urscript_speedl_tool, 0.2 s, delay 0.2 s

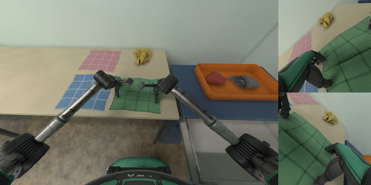R 97 491 373, 1 100 1, -1 -1 100, 96, tips 15 -12 123, 22 106 124, 4 107 124, -13 107 122, -27 101 104. L -125 489 393, 0 100 0, 0 0 -100, 70, tips 15 -7 125, 21 -90 126, 4 -93 126, -13 -90 122, -28 -92 108. Base. Head 0 45. Camera 1284, 0 79 61, 100 0 0

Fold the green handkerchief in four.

speedl(in_tool([0.002, 0.012, -0.004, 0.00, 0.00, 0.00]), a=5) # right
rq_move(0) # right
set_thumb([0.000, 0.000, 0.000]) # right
set_index([0.000, 0.000, 0.000]) # right
set_middle([0.000, 0.000, 0.000]) # right
set_ring([0.000, 0.000, 0.000]) # right
set_little([0.000, 0.000, 0.000]) # right
speedl(in_tool([0.003, -0.006, 0.003, 0.00, 0.00, 0.00]), a=5) # left
rq_move(71) # left
set_thumb([0.000, 0.000, 0.000]) # left
set_index([0.000, 0.009, 0.001]) # left
set_middle([0.001, 0.006, -0.001]) # left
set_ring([0.000, 0.008, 0.000]) # left
set_little([0.000, 0.005, 0.000]) # left
set_base([0.000, 0.000, 0.00])
set_head([0.00, 0.00])
